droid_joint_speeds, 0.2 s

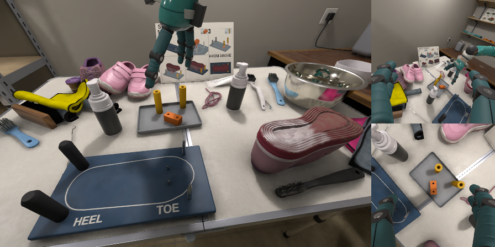R joints 94 41 -74 92 -99 71 -74, 528 -7 167, 14 21 -97, 83 -56 0, 126, tips 0 -74 146, 12 73 147, -12 73 147. L joints 18 49 44 117 -74 75 -107, 443 357 406, 67 -72 -20, -68 -69 24, 126, tips 0 75 145, 12 -74 147, -12 -74 147. Torso joints 445. Base. Head -6 41. Camera 188 -9 293, 75 -8 -66, -10 -99 0

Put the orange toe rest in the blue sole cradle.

[0.00, 0.00, 0.00, 0.00, 0.00, 0.00, 0.00, 0.15, 0.000, 0.045, 0.000, 0.000, -0.045, 0.000, 0.000, -0.045, 0.000, 0.00, 0.00, 0.00, 0.00, 0.00, 0.00, 0.00, 0.00, 0.000, 0.000, 0.000, 0.000, 0.000, 0.000, 0.000, 0.000, 0.000, 0.000, 0.000, 0.000, 0.00, 0.00, 0.00]
